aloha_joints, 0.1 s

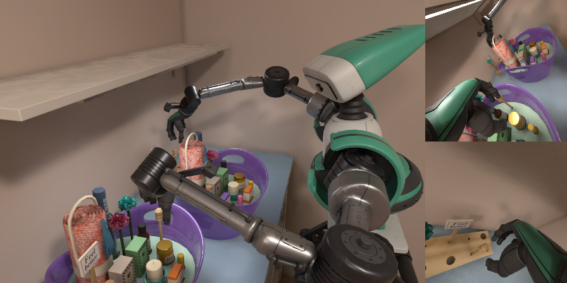R joints 120 30 -119 71 79 -68 75, 677 -231 209, 0 0 -100, 85 -52 0, 37, tips 15 21 125, 24 73 125, 7 73 125, -10 40 66, -21 39 60. L joints 119 90 -97 104 128 -71 -47, 442 339 269, 9 -16 -98, -50 85 -18, 43, tips 15 -18 124, 24 -76 125, 6 -76 125, -10 -40 66, -21 -39 60. Torso joints 251. Base. Camera 136 889 684, 30 -88 -37, -95 -32 -2
[2.071, 1.573, -1.689, 1.808, 2.226, -1.245, -0.821, 0.45, 0.015, -0.018, 0.124, 0.024, -0.076, 0.125, 0.006, -0.076, 0.125, -0.010, -0.040, 0.066, -0.021, -0.039, 0.060, 2.093, 0.532, -2.081, 1.238, 1.374, -1.187, 1.300, 0.39, 0.015, 0.021, 0.125, 0.024, 0.073, 0.125, 0.007, 0.073, 0.125, -0.010, 0.040, 0.066, -0.021, 0.039, 0.060, 0.251, 0.000, 0.000, 0.000]

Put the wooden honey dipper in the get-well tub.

[2.075, 1.574, -1.686, 1.808, 2.227, -1.250, -0.818, 0.45, 0.015, -0.018, 0.124, 0.024, -0.076, 0.125, 0.006, -0.075, 0.125, -0.010, -0.040, 0.066, -0.021, -0.039, 0.060, 2.071, 0.496, -2.112, 1.160, 1.397, -1.132, 1.266, 0.39, 0.015, 0.021, 0.125, 0.024, 0.072, 0.126, 0.006, 0.073, 0.125, -0.010, 0.040, 0.066, -0.021, 0.039, 0.060, 0.249, 0.000, 0.000, 0.000]
